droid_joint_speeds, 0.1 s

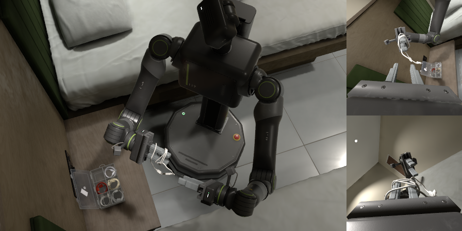R joints 48 9 103 93 -74 -163, 536 7 714, 3 100 7, 68 3 -73, 18. L joints 55 27 91 -78 89 -91, 574 97 702, 2 -97 -24, -54 20 -82, 33. Torso joints 628. Camera 894 205 1843, -41 -20 -89, -45 89 1

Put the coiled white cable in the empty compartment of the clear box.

[-0.45, 0.03, 0.38, -0.86, -0.13, 0.05, 0.80, 0.00, 0.00, 0.00, 0.00, 0.00, 0.00, 0.70, 0.000]
